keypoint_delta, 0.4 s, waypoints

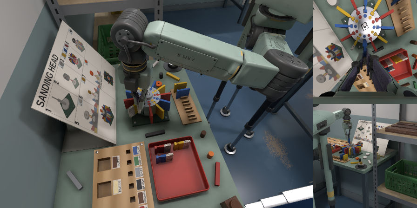R -56 444 353, 0 100 0, 96 0 -29, 7. Base. Camera 1392, 0 79 61, 100 0 0

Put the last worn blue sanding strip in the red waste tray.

R542495463506501488493501513 B500500500
